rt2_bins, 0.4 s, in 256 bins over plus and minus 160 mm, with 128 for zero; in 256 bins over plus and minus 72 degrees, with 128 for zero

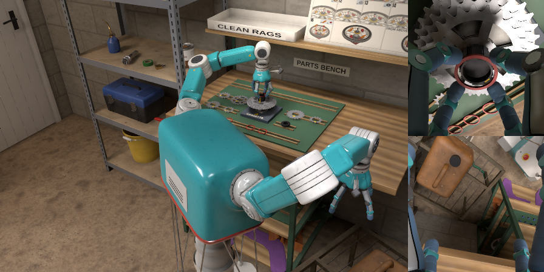R 294 -383 1002, 0 0 -100, 0 100 0, 126, tips 0 -73 123, 72 0 123, 0 72 123, -72 0 123. L 477 382 975, -1 0 -100, 47 -89 -1, 38, tips 0 26 123, 26 0 123, 0 -25 123, -26 0 123. Base. Camera -417 -983 1824, 33 77 -55, 90 -44 -7

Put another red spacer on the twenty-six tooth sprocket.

0 128 128 128 128 128 128 0 128 128 128 128 128 128 128 128 128 128 128 128 128 128 115 128 128 128 208 128 128 128 128 128 128 128 128 128 128 128 128 128 128 128
